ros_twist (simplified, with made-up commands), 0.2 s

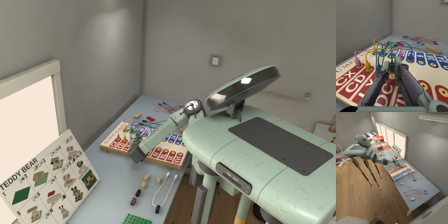R 780 -28 865, 79 -56 -26, -58 -82 0, 11. Base. Camera -331 706 1749, 67 -57 -47, -61 -79 7

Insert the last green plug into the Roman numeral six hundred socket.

twist: {linear: {x: 0.000, y: 0.000, z: -0.010}, angular: {x: 0.05, y: 0.08, z: 0.00}}
gripper: {position: 0.000}
cmd_vel: {linear: {x: 0.000, y: 0.000}, angular: {z: 0.00}}
